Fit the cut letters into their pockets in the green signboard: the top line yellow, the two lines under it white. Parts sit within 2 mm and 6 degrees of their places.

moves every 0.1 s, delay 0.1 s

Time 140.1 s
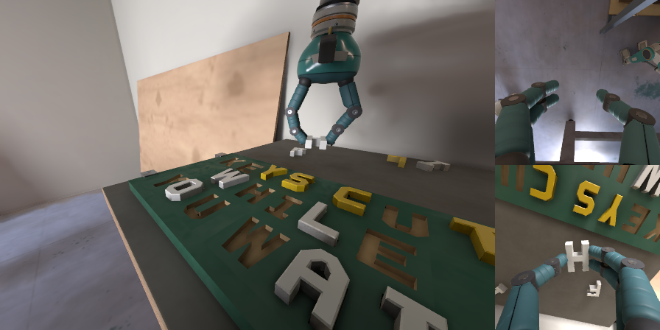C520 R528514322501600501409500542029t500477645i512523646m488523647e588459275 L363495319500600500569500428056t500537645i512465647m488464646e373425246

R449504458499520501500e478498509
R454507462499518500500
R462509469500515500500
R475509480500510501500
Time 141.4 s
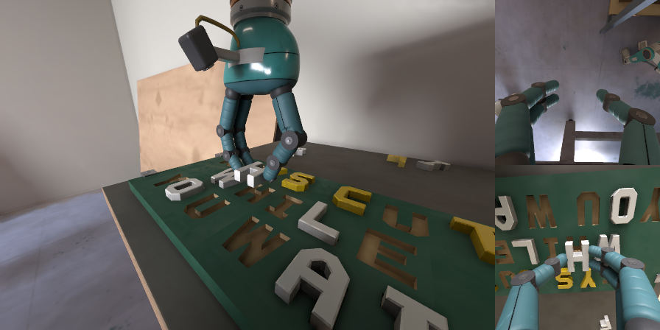C520 R502520300500600501429500571029t500477645i512523646m488523647e575460280 L364495319500600500569500428056t500537645i512465647m488464646e373425246

R499508499
R500508499
R500508500
R500507500
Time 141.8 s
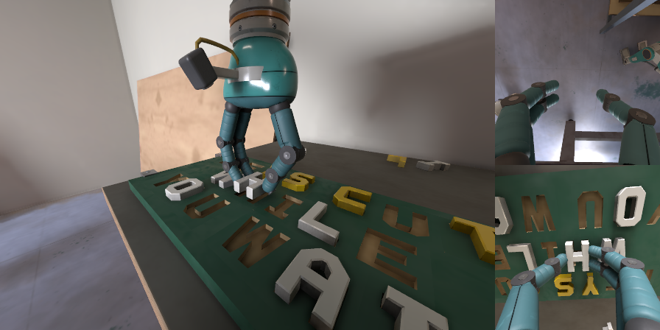C520 R502523300500600500430500571029t500477645i512523646m488523647e575462280 L364495319500600500569500428056t500537645i512465647m488464646e373425246

R500506500
R500504500
R500504500
hold
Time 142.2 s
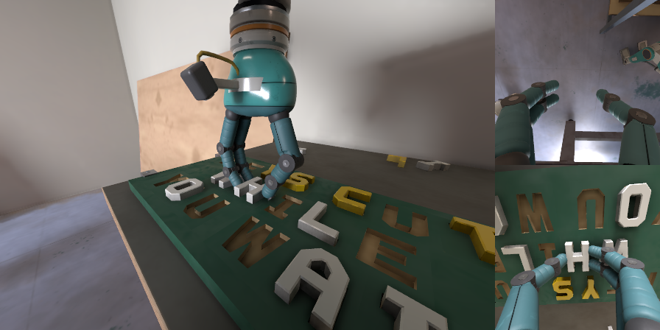C520 R502525300500600500430500571029t500477645i512523646m488523646e575464280 L364495319500600500569500428056t500537645i512465647m488464646e373425246

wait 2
Rt500507498i500495499m500495499
R500501500t500501500i500499500m500499500
R500500500t500498500i500502500m500502500
R500498500t500497500i500503500m500503500
R500496499t500496500i500504500m500504500
R500493500
R500493500i500501500
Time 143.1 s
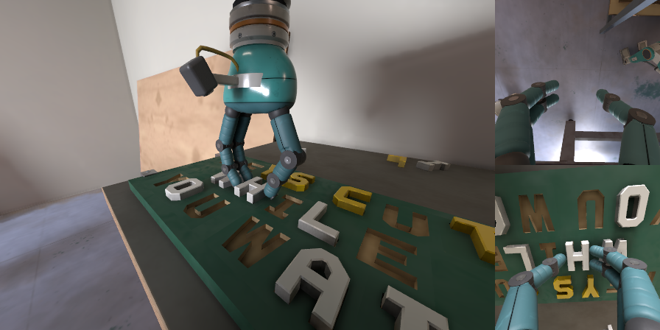C520 R502524300500600500430500571037t500473646i512527646m488526647e575463280 L364495319500600500569500428056t500537645i512465647m488464646e373425246

R500494500
Rt500499500
Ri500501500
hold
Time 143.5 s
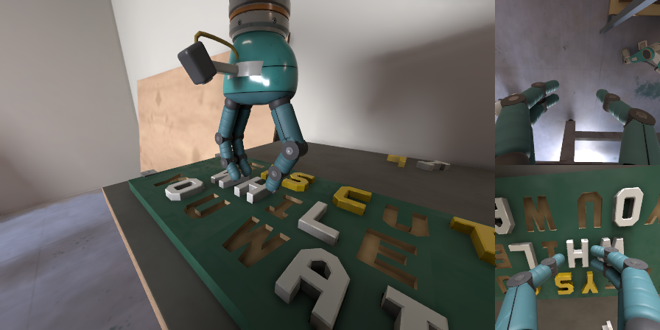C520 R502522300500600500430500571040t500471646i512528646m488528647e575462280 L364495319500600500569500428056t500537645i512465647m488464646e373425246

hold
R500499500t500509500i500491500m500491500
R500498500t500512500i500488500m500488500
R500498501t500512500i500488500m500488500
Rt500505500i500492500m500492500
Rt500507497i500495498m500494498
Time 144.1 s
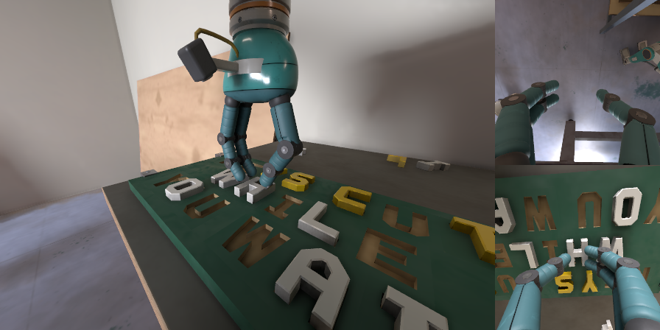C520 R502521300500600500430500571017t500483646i512517647m488517647e575462280 L364495319500600500569500428056t500537645i512465647m488464646e373425246

R499499500t500504500i500497500m500497500
Rt500505498i500496499m500496499
R500500501t500512495i500490497m500490496
R500501501500499500500t500500501i500499500m500499500
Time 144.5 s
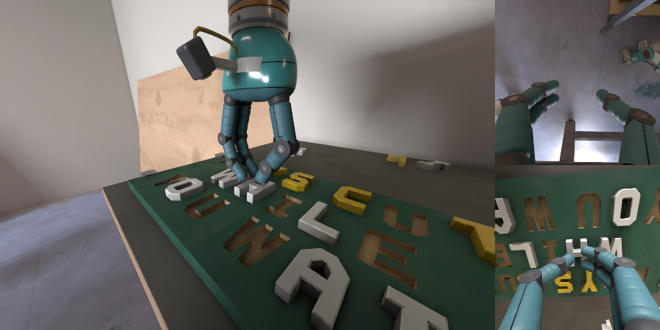C520 R502521300500600500430500571007t500488644i512512646m488512646e575462280 L364495319500600500569500428056t500537645i512465647m488464646e373425246

Rt500506498i500495498m500495498
R499502500t500495503i500503502m500504502
Rt500502499i500498500m500499500
R500503500t500495502i500503502m500503502
